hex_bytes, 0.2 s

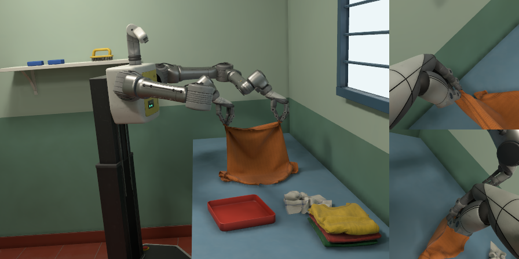R 125 401 1892, 0 100 0, 92 0 40, 0, tips 18 49 132, 25 58 135, 6 56 134, -11 53 131. L 403 401 1894, 0 100 0, -98 0 21, 0, tips 18 -46 133, 25 -59 135, 6 -58 135, -11 -54 131. Base. Camera 1482, -2 22 98, 100 7 0

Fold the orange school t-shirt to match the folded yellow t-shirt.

8F98658FB8017FB81AFFF8008008008008008008008008008008008006FB83E8FC800800800FFF800800800800800800800800800800800800800800800
